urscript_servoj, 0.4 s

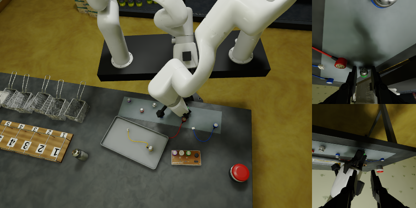R joints 97 -7 -27 149 -76 44 -55, 303 15 124, 70 6 -71, -9 100 0, 31. L joints 32 34 18 103 -19 70 -9, 399 8 32, -15 40 -90, -93 -36 0, 32. Camera 786 -54 801, -47 -8 -88, -2 100 -8
servoj([1.6880, -0.1221, -0.4777, 2.5941, -1.3213, 0.7707, -0.9638]) # right
rq_move(167) # right
servoj([0.5536, 0.5868, 0.3198, 1.7985, -0.3370, 1.2287, -0.1567]) # left
rq_move(164) # left

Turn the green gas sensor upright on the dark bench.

servoj([0.5531, 0.5876, 0.3188, 1.7969, -0.3335, 1.2299, -0.1516]) # left
rq_move(250) # left
